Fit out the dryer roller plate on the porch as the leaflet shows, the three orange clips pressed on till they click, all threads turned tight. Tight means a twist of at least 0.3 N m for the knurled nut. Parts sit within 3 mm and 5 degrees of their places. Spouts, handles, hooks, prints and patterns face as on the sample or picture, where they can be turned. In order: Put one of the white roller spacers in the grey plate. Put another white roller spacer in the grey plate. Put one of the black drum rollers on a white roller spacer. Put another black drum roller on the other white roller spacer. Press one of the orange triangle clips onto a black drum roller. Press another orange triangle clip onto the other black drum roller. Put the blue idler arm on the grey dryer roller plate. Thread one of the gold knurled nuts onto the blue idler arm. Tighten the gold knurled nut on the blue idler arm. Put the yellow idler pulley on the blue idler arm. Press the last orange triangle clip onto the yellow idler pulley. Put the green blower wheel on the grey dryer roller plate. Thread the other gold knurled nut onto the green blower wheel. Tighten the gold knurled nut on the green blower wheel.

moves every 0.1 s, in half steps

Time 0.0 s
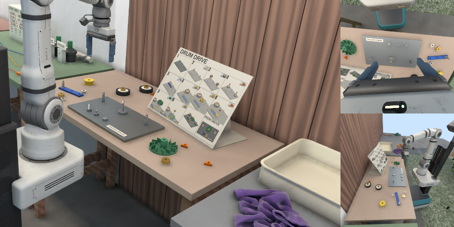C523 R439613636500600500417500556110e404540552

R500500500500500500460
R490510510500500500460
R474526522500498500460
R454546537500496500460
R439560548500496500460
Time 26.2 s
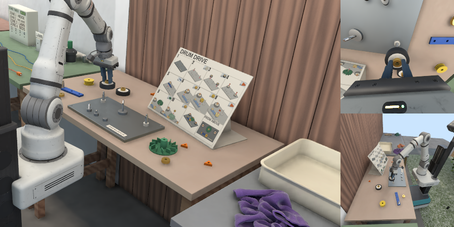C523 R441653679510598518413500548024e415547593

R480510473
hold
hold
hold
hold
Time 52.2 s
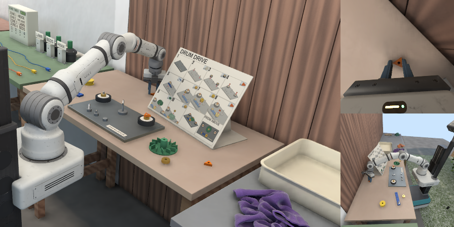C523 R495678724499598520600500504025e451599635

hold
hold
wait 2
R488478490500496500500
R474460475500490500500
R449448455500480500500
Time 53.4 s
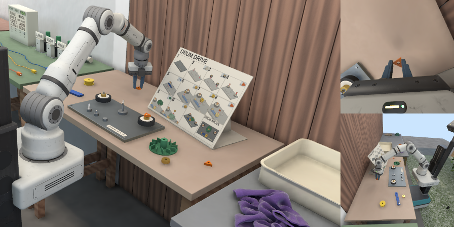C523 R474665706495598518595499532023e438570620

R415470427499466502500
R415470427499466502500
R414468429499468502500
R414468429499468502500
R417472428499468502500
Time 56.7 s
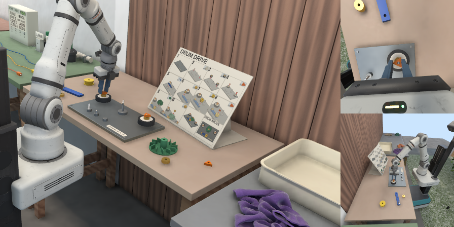C523 R438664675486598515570499572023e421551599

R500512500
R500504500
R500496500
R500494500
hold
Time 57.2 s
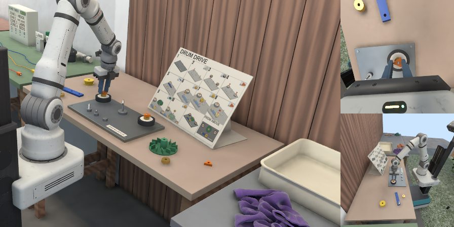C523 R438664675486598514570500572023e421551598

hold
R500494500500500500516
hold
hold
hold
hold
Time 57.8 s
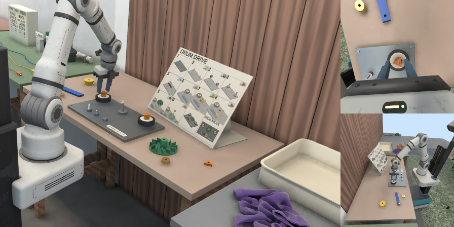C523 R438664675486598514570500572039e421550598

hold
R485484508498498499500
R467470522498498496500
R438470540497494495503
R419486550494492492500
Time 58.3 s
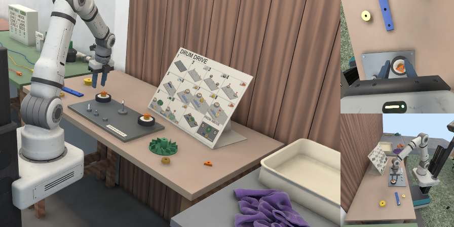C523 R432659679488598512568499573039e418550599

R409498560492490491500
R406502563493490489500
R406502560492490491500
R406504560494490492500
R409506560494490492500
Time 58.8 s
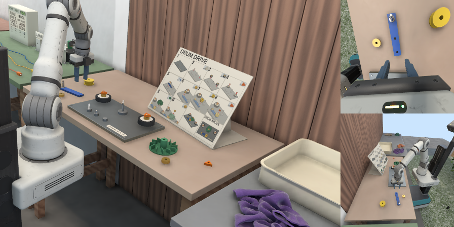C523 R406659696496600504561499579042e408556611

R414510556494490492500
R432518545495492493500
R452524530495494496500
R476516514
R492506506
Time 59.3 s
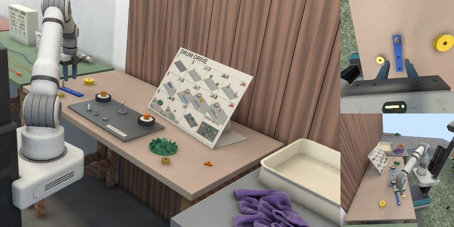C523 R393664704500600499557500582042e400564622

hold
hold
R500500500
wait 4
R500520503
R502540504
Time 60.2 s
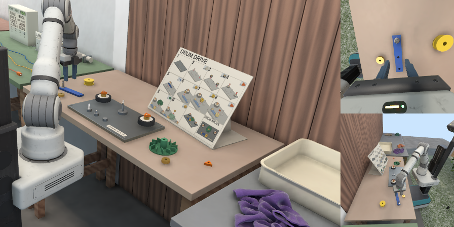C523 R393664704500600500557500582042e400565622

R502556504
R502558501
R500554500
R500546500
R500526500
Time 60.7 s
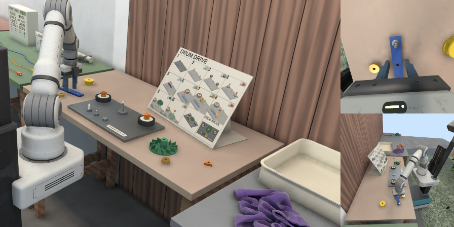C523 R394678705500600500557500582042e400570628

hold
hold
hold
R500500500500500500460
R500500500500500500460
R500500500500500500460
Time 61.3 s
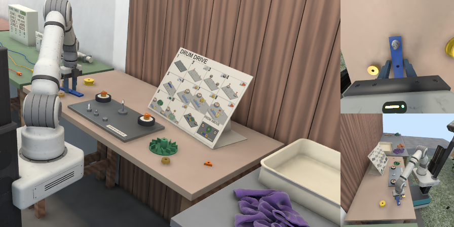C523 R394679705500600500557500582033e400570628

R500498500500500500467
hold
hold
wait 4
R501474498500496500500
R505446494500488500500
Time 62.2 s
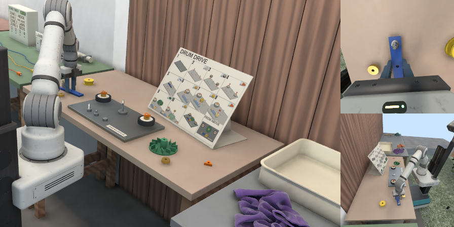C523 R394679705500600500556500583028e400570627

R512424482500478500500
R521422468500468500500
R532434449500462500500
R541450435500462500500
R547470425500462500500
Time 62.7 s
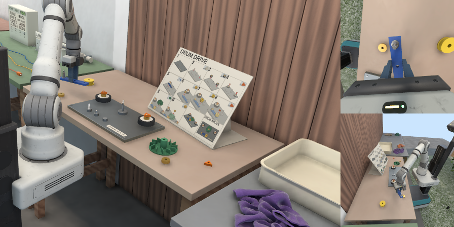C523 R400661695500600500532500595028e403558614

R551484423498462499500
R554490420498462499500
R554492420498462499500
R552492418500462500500
R551494420500462500500
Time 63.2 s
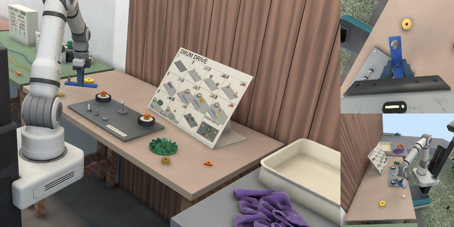C523 R413659675500600501499499600028e408549598

R551494420498462499500
R551494420498462499500
R552492418498462499500
R554492420498462499500
R554494420498460499500
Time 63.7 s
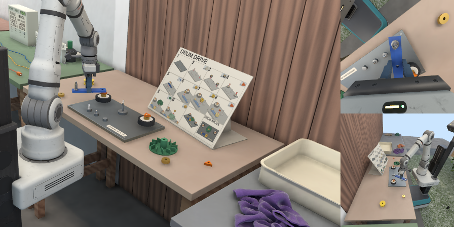C523 R426657655500600501466500594028e411543583

R552498421497460500500
R551506420499462502500
R548516426500464500500
R536530444498472499500
R522538467498472499500
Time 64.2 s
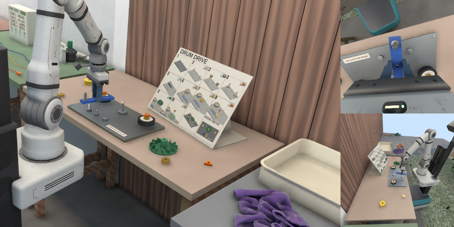C523 R437660637500600501440499580028e412541572

R509528486498444499500
R503510497500408500500
R498498499500386500500
R500500500500382500500
R500500500500380500500
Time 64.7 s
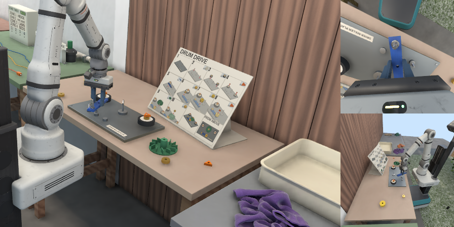C523 R439664635500600500401500515028e413541574

R500498500500380500500
R500498500498380499500
R500498500498388499500
R500500500500426500500
hold
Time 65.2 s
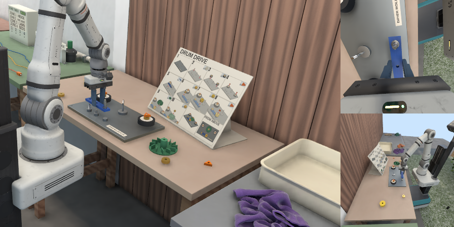C523 R439664635500600500429500430028e413541574

hold
R500498500500500500500
hold
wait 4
R500514500
R500528500
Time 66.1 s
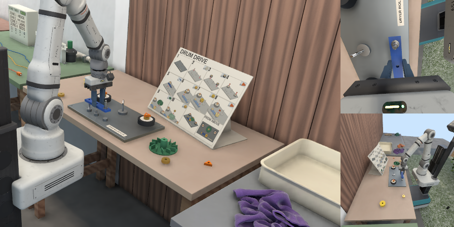C523 R439666635500600500430500428028e413542574

R500532500
R500524500
R498516499
R498512499
R500506500
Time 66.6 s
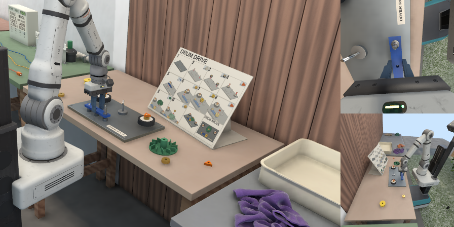C523 R439671635500600500430500428028e415543579

R500502500
hold
hold
R500508500
R500514500
R500512500
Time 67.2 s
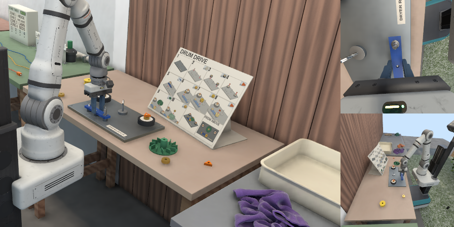C523 R439673635500600500430500428028e416543581

R500504500
hold
hold
R500502500500500500514
hold
hold
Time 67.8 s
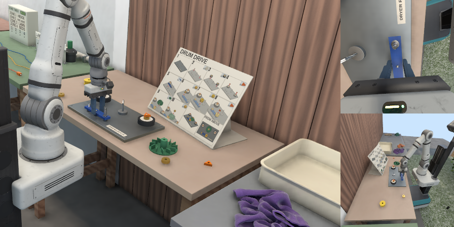C523 R439674635500600500430500428035e416543581

hold
hold
hold
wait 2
R496472505
R487446513500496500500
